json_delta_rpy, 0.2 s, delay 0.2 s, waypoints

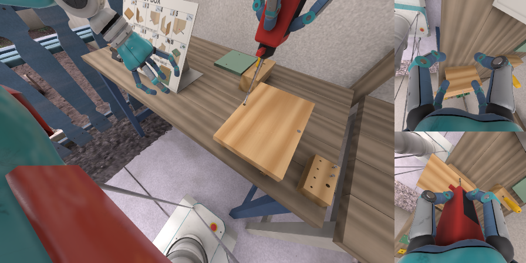R 413 88 1163, 0 2 -100, 99 -16 -1, 34, tips 0 -25 122, 22 0 122, 0 23 122, -25 0 122. L 353 311 996, 31 -41 -86, 62 77 -14, 70, tips 0 42 123, 42 0 123, 0 -42 123, -42 0 123. Base. Head 35 55. Camera 135 42 1226, 47 33 -82, 57 -82 0

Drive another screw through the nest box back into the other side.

{"right": {"position": {"x": 0.0, "y": 0.0, "z": -8.0}, "rotation": {"roll": -0.1, "pitch": 0.3, "yaw": 0.0}, "grip": 0.16, "thumb": {"thumb_x": 0.0, "thumb_y": 39.1, "thumb_z": -31.0}, "index": {"index_x": -47.0, "index_y": 0.0, "index_z": -49.1}, "middle": {"middle_x": 0.0, "middle_y": -47.0, "middle_z": -50.0}, "ring": {"ring_x": 50.0, "ring_y": 0.0, "ring_z": -50.1}}, "left": {"position": {"x": 0.7, "y": 0.6, "z": 1.1}, "thumb": {"thumb_x": 0.0, "thumb_y": 0.0, "thumb_z": 0.1}, "index": {"index_x": 0.6, "index_y": 0.0, "index_z": -0.3}, "middle": {"middle_x": 0.0, "middle_y": 0.4, "middle_z": 0.0}, "ring": {"ring_x": -0.4, "ring_y": 0.0, "ring_z": -0.4}}, "base": {"forward": -0.4, "left": 0.0, "turn_left": 0.0}, "head": {"pan": -0.4, "tilt": -0.2}}
